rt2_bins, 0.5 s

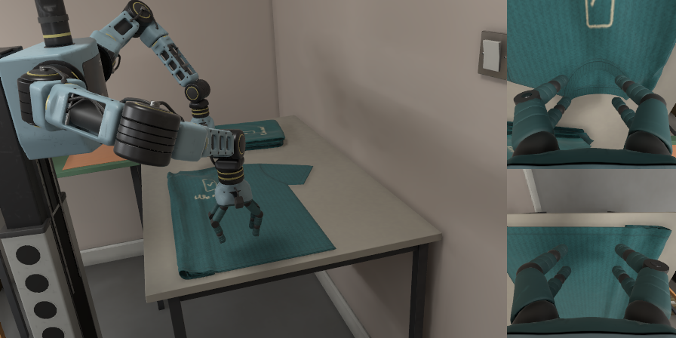R 407 -173 86, 0 0 -100, -99 -11 0, 64, tips 19 -40 131, 19 40 131, -19 40 131, -19 -40 131. L 347 405 87, 0 0 -100, -99 -10 0, 64, tips 19 40 131, 19 -40 131, -19 -40 131, -19 40 131. Base. Camera 374 -1155 643, 8 92 -38, 99 -12 -9

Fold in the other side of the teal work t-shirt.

0 128 128 128 128 128 128 108 128 128 128 128 128 128 128 128 128 128 128 128 142 159 137 137 118 136 109 128 128 128 128 128 128 128 128 128 128 128 128 128 128 128
